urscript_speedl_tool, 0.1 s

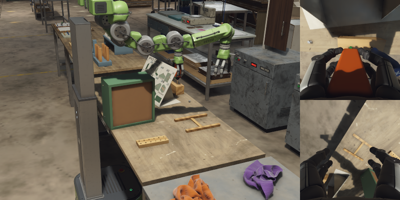R 442 644 1973, -1 100 0, -54 0 -84, 99, tips 19 -58 147, 18 57 146, -18 57 147, -18 -57 147. L 215 835 2514, 0 100 0, -37 0 93, 35, tips 19 26 146, 18 -25 146, -18 -25 146, -18 27 146. Base. Camera 988, 0 39 92, 100 0 0

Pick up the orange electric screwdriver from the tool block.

speedl(in_tool([0.000, 0.000, 0.000, 0.00, 0.00, 0.00]), a=5) # right
rq_move(55) # right
set_thumb([0.000, 0.000, 0.000]) # right
set_index([0.000, 0.000, 0.000]) # right
set_middle([0.000, 0.000, 0.000]) # right
set_ring([0.000, 0.000, 0.000]) # right
speedl(in_tool([0.000, -0.003, -0.140, 0.00, 0.00, 0.00]), a=5) # left
rq_move(215) # left
set_thumb([-0.001, -0.030, -0.030]) # left
set_index([0.000, 0.040, -0.040]) # left
set_middle([0.000, 0.040, -0.040]) # left
set_ring([0.000, -0.030, -0.040]) # left
set_base([0.000, 0.000, 0.00])
